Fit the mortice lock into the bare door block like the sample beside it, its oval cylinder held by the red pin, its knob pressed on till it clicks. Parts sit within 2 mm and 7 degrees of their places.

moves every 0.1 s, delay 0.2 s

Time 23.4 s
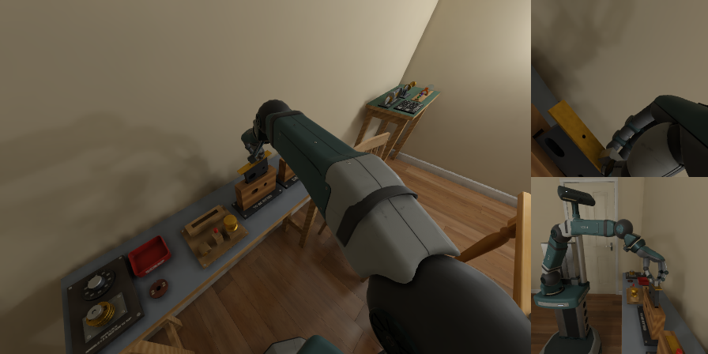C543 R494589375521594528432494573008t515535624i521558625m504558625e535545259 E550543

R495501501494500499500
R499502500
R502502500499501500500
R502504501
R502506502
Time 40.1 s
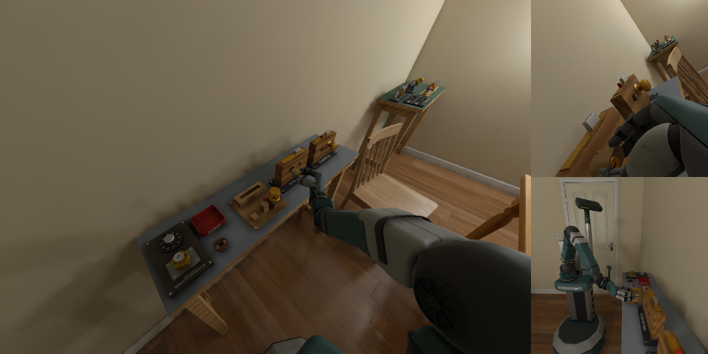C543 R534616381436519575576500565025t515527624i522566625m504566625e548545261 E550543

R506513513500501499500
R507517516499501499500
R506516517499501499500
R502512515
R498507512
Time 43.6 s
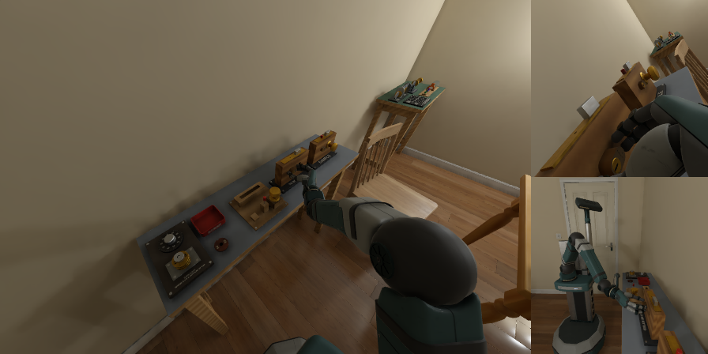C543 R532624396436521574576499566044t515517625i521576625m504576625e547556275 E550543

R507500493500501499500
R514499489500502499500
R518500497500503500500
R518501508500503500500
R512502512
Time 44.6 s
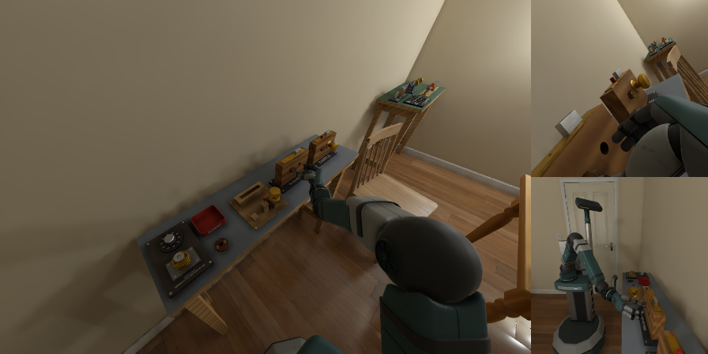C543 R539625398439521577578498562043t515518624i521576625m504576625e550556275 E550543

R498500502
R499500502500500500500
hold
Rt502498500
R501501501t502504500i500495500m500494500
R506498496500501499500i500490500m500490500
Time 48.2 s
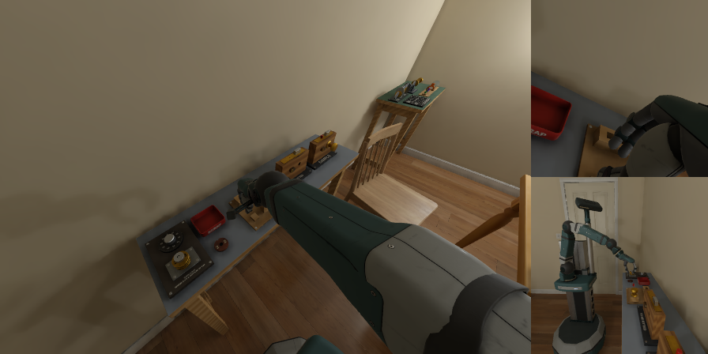C543 R483612339491599506461491592024t515527625i521566625m504566626e541535235 E550543

R484507498499491494500
R488505499499493495500
R492503499499495497500
R495502499
hold
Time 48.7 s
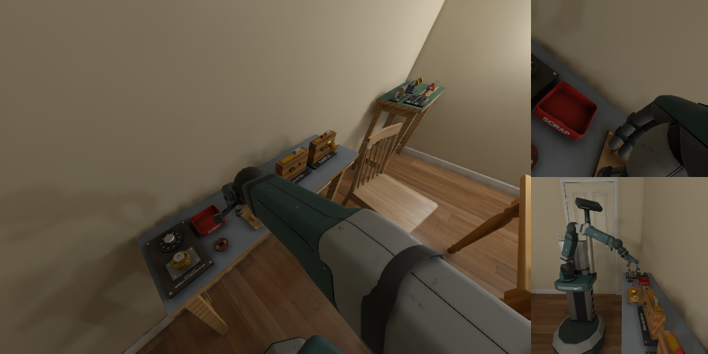C543 R476616338503600502445500584024t515527625i521566625m504566626e536538241 E550543

R500500499500500500500
hold
B501500500
B509500500
B524500500
B539500500
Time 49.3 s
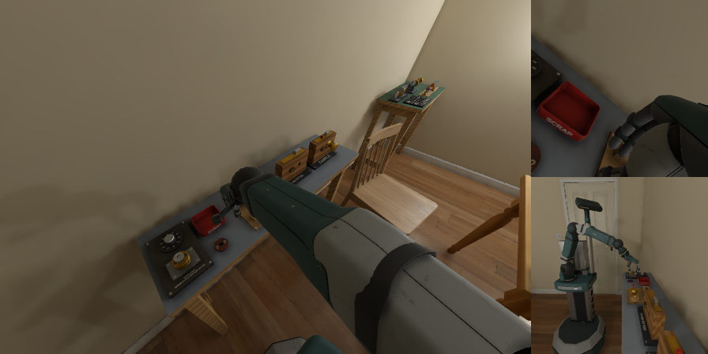C543 R475616338504600502444500583024t515527625i521566625m504566626e536538242 E550543

B549500500
B552500500
B548500500
B537500500
B522500500
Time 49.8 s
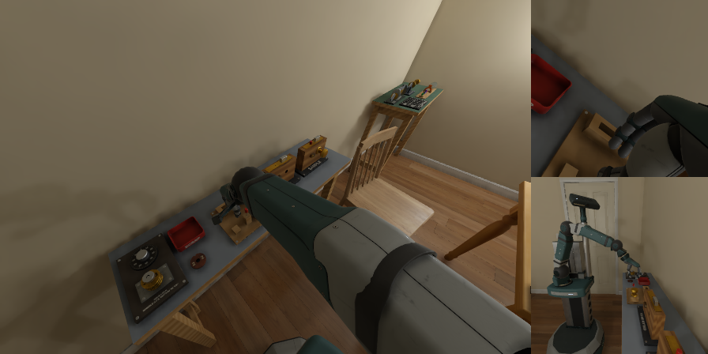C543 R475616338503600502444500583024t515527625i521566625m504566626e533538240 E550543

hold
hold
hold
hold
hold
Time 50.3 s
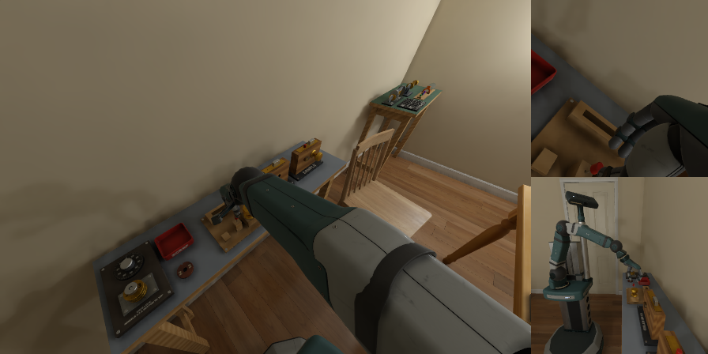C543 R475616338504600502444500583024t515527625i521566625m504566626e536538242 E550543

hold
R500503499501497498500
R500506499503494496500
R499507499504492496500
R499507499504492496500
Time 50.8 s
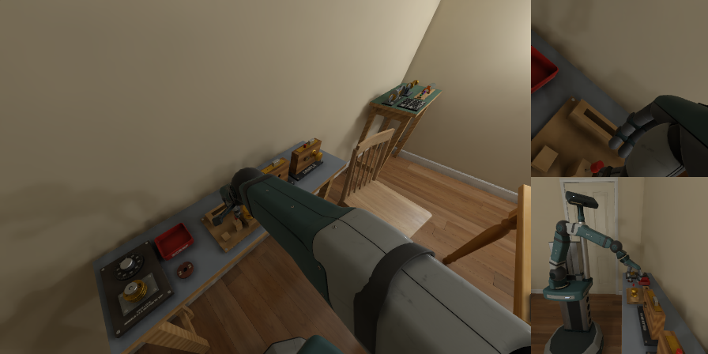C543 R475617338505600504442500581024t515527625i521566625m504566626e535538242 E550543

R500509499502494497500
R500511499501497498500
R500511499501498499500
R500510500
R500506500
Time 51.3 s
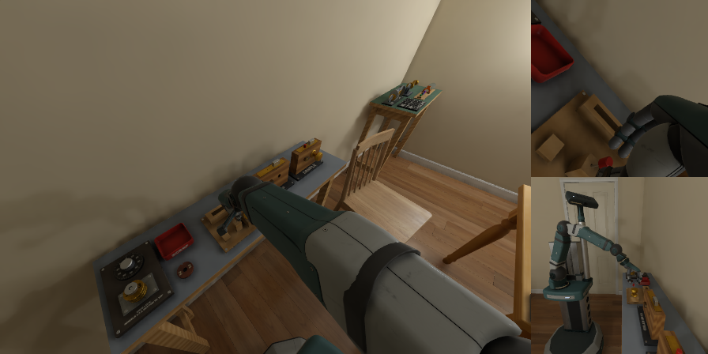C543 R475622338510599509433500575024t515527625i521566625m504566626e535539243 E550543

hold
hold
Rt500506500i500496500m500494500
hold
Rt500506500i500496500m500494500
Rt500505499i500495500m500494499
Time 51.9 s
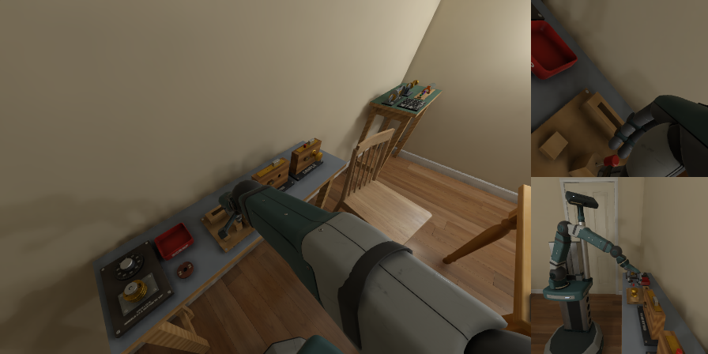C543 R475624338510599510433500574019t515530625i521564625m504564626e534539244 E550543

Rt500505500m500494500
Rt500505500i500495500m500494500
Ri500495500m500495500
Rt499499500i500495500m500499500
Rt500504498i500498499m500498499
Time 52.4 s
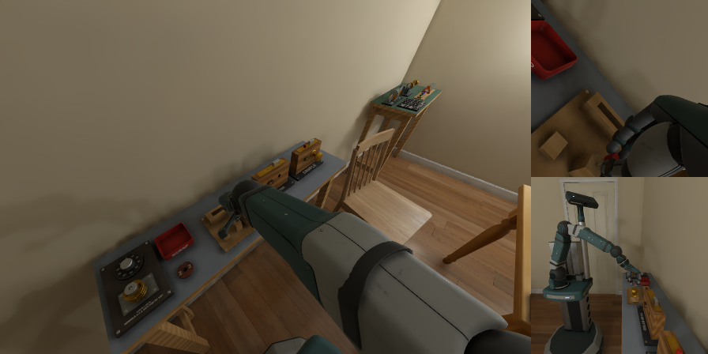C543 R475624338510599510433500574006t516536625i521558626m504555626e534539244 E550543

Rt500509497i499497498m500498498
Rt501514496i499496498m501496498
Rt501512496i499495498
Ri500494498
hold
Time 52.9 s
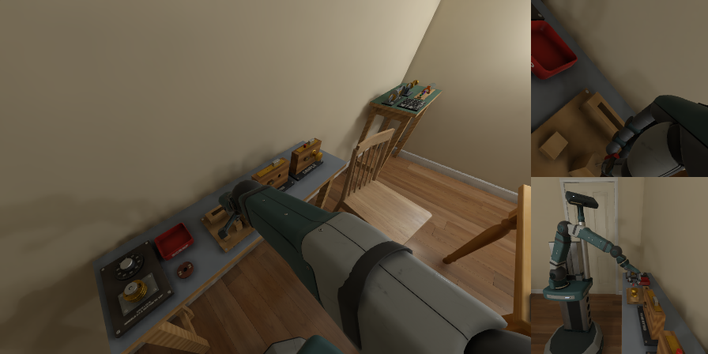C543 R475624338510599510433500574003t516538624i521557625m504555626e534539244 E550543

hold
R500492500
R500482500
R500475500
R500471500
R501468500
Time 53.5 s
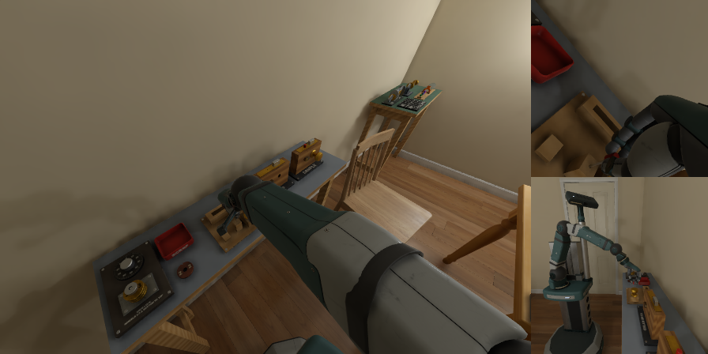C543 R475619338510599510433500574003t516538624i522557625m505555626e535538243 E550543

R501465500
R501458502500501500500
R504453506
R511456517500504500500
R517464528500507501500
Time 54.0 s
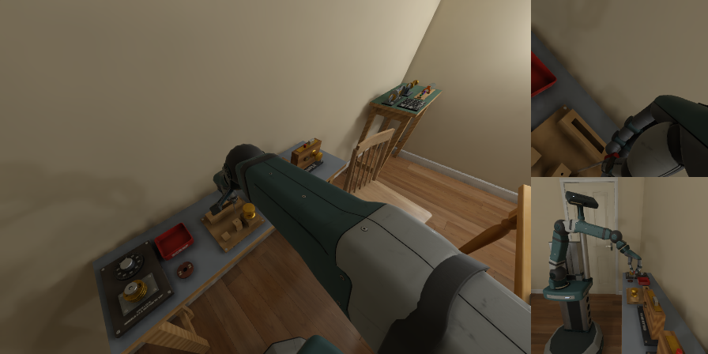C543 R475599338510599510434500575003t516538624i522557625m505555626e537537239 E550543

R523478538500509502500
R527490544501510502500
R530497547501510502500
R530501547501510501500
R530502545501509501500
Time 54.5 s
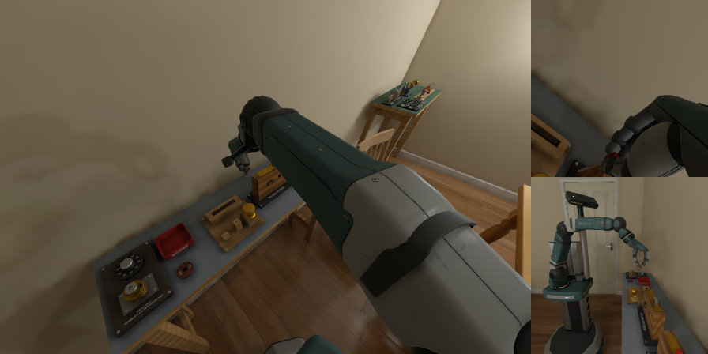C543 R486586356509599508446498584003t516538624i522557625m505555626e536540248 E550543

R528502543501508501500t501509497m500495497
R523506536501506501500
R517512528501505501500
R510512519
R506511511
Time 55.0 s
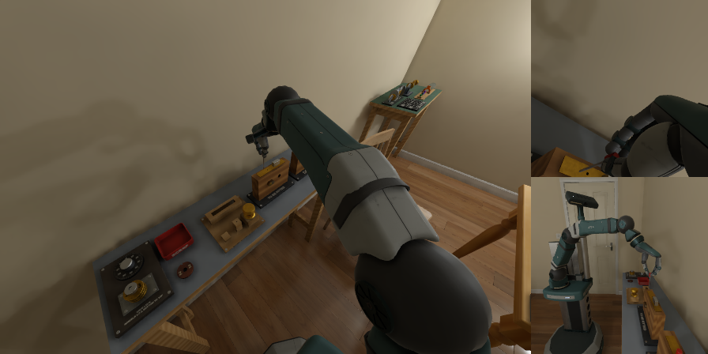C543 R499588378508599507458497591003t516538624i522557625m504554625e536549264 E550543

R503507505501500500500
hold
hold
hold
R501500499
hold
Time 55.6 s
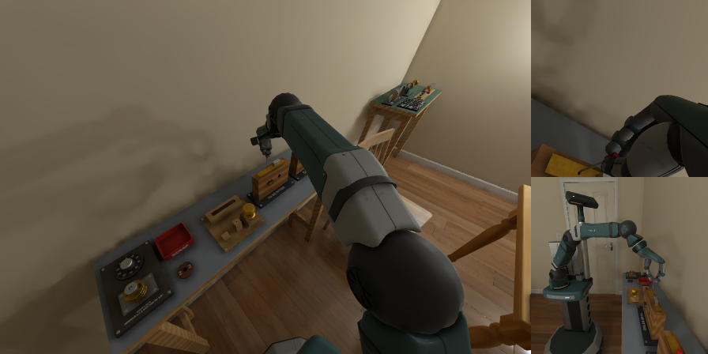C543 R502592383508599508460496592003t517538624i522557625m504554625e536552269 E550543

R501501500
R501502501
R501503501
R501502501
R501502501
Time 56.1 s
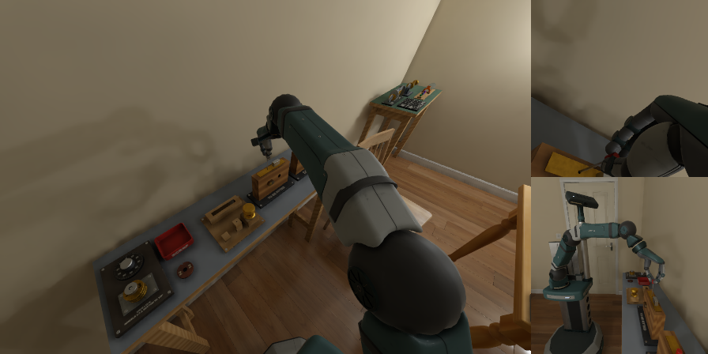C543 R502593383508599508460496592003t517538624i522557625m504554625e536552268 E550543

R500502501500500500500
R500503500t499509497i499493497m500496499
R500503500
hold
Rt499506499i499496499m500497499
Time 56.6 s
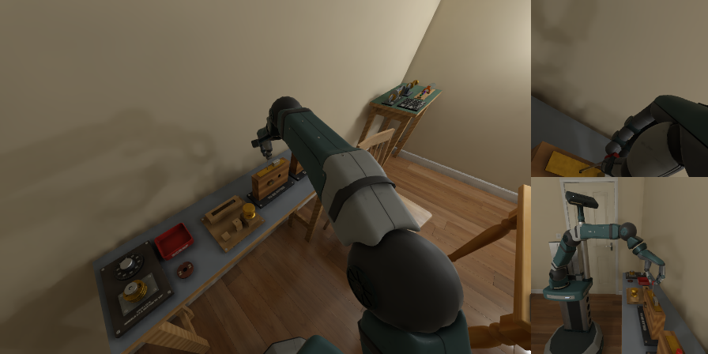C543 R502594383508599508460496592002t516538624i522557625m504554625e536552269 E550543

hold
Rt500506498
R500501500
R500504499
R500509499
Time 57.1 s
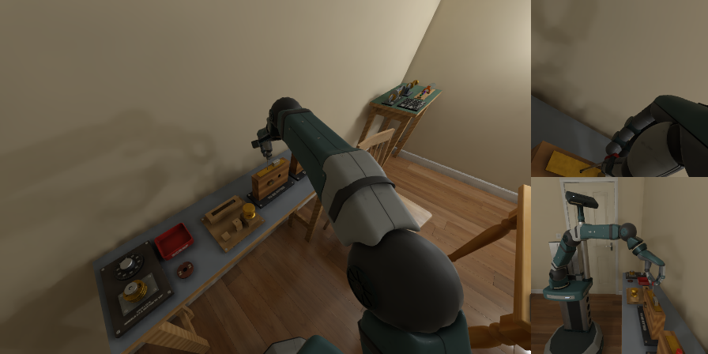C543 R502595383508599508460496592003t516538625i521557625m504555626e536552269 E550543

R500513499t500507498i500495498m501497498
R500517500
R500516500t500508498
R500514500
R500511499
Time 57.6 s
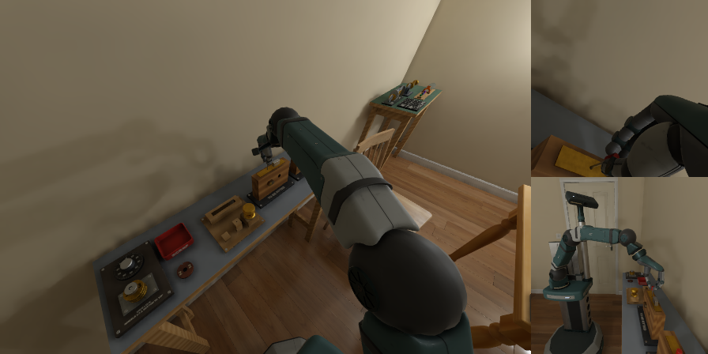C543 R502601383508599508460496592003t516537624i522556625m504555625e536552268 E550543

R500510499t500506498i499496499
Rt500502500i500499500m500499500
R500505501t500499500i500501500m500501500
Rt500497500i500503500m500504500
Rt500495500i500505500m500506500
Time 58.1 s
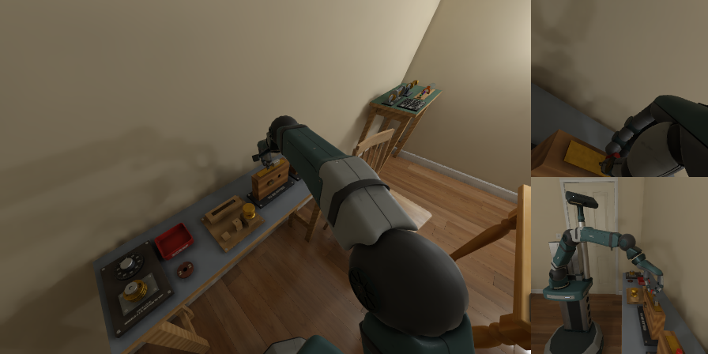C543 R502605383508599509460495592004t516537625i522557625m504555625e536552268 E550543

Rt500490499i500511500m500512500
Rt500492500i500508500m500509500
Rt499495500i500504500m500505500
hold
hold
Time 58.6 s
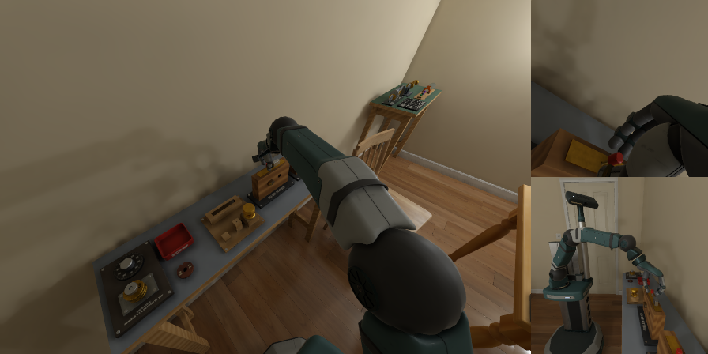C543 R502606383508599508460496592024t516528624i522567625m504566625e536552268 E550543

R500499499t500501500
R500491500i499500500
R500484502
R498486508
R495492513
R495500512
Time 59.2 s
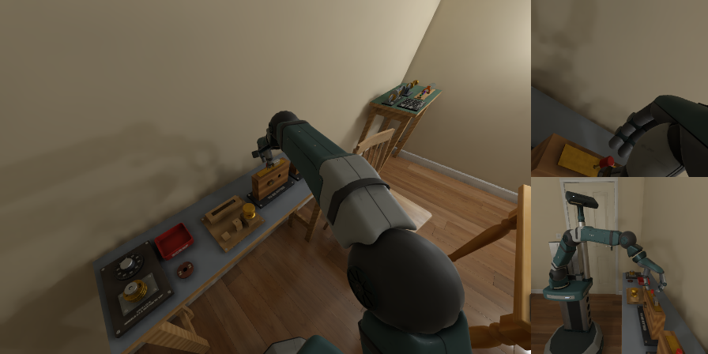C543 R502602384508599509460495592023t515528625i521566625m504566625e536552269 E550543

R498505507
R499506503
R500509501
R500512501
R500514501
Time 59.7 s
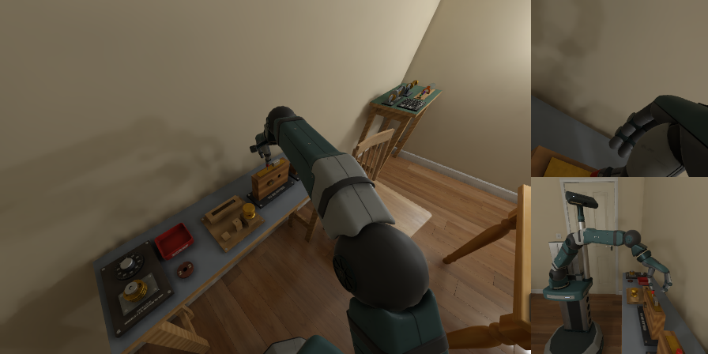C543 R500602388508599508460496592024t514527625i521566625m504566625e535557274 E550543

R499516502
R499518502t502501500
R499518502
R500518502
R499517502t502502500
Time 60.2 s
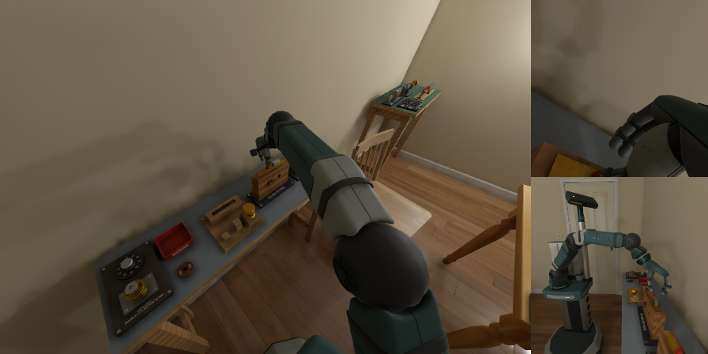C543 R500605388508599508460496592024t514527624i521566625m504566625e535557274 E550543

R499517501
R499517502
R499517503t503502500
Rt503501501
hold
R499515503t503501501
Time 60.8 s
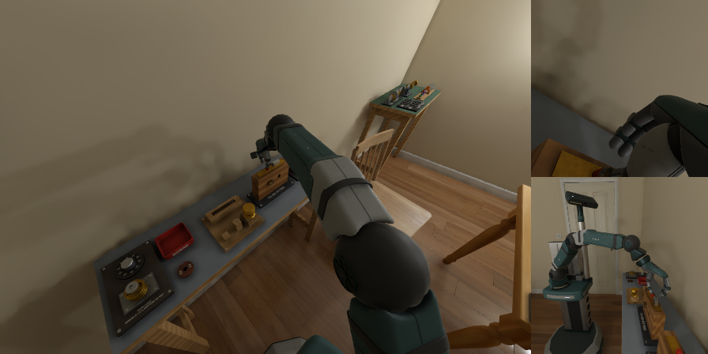C543 R500606389508599508460496592023t514528624i521566625m504566625e535557275 E550543

R499505503t504501501
R498494501501500500500t504493501i500507500m500507500
R497486489505499502500t503480500i500517500m500517500
R496481472508499503500t501480500
R496488458509499504500t498488499
R493500453508499505500
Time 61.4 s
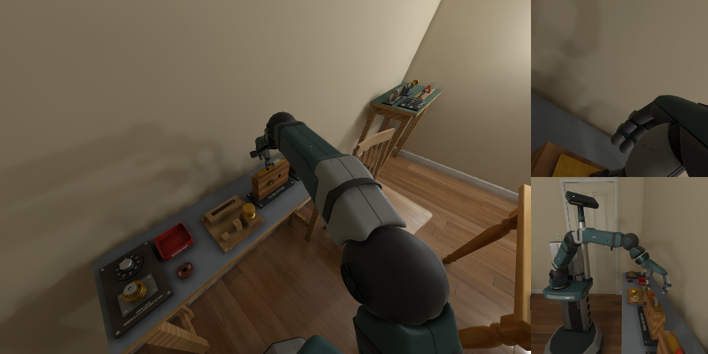C543 R500602384507599512460492591044t518517625i521576625m504577626e535554270 E550543

R489509452505498505500t498501500
R486515454500498504500
R484521460494499502500
R482525466490499501500
R481524474488499500500
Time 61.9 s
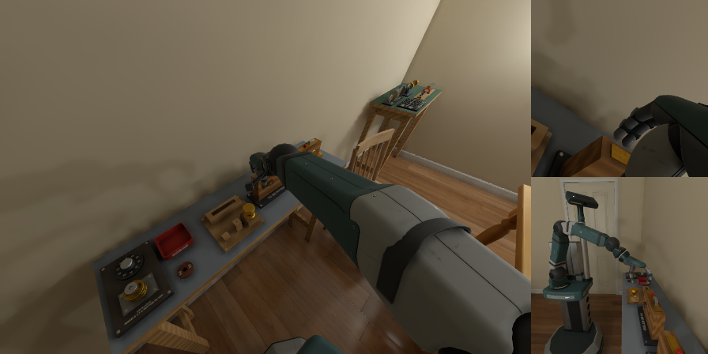C543 R494605361499598521459481589058t516510625i521583625m504583625e540539246 E550543

R483522480488499499500
R487517486491500499500
R490512490493500499500
R494507495
hold
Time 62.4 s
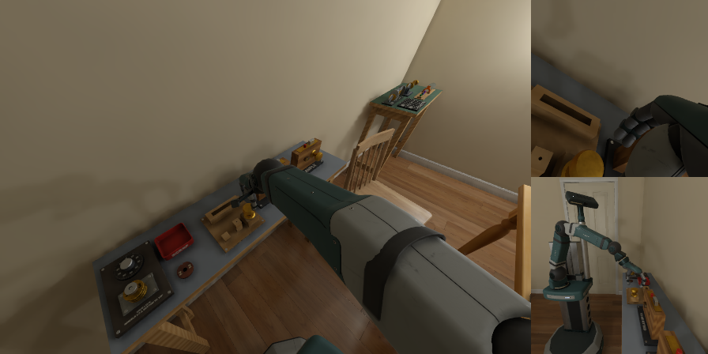C543 R486616349499600503458497591058t516510625i521583625m504583625e538539245 E550543

hold
R500499499
R500501499
R500508500
R500514500
R500516500
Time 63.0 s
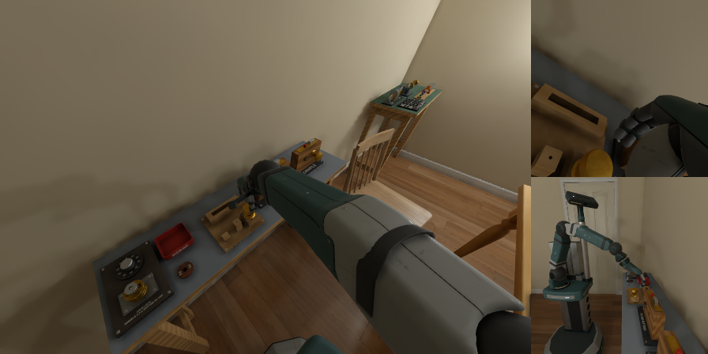C543 R485618348500600501458499591058t516510625i521583625m504583625e537539246 E550543

R500513500
R500512499
R500510500
R500506500
hold
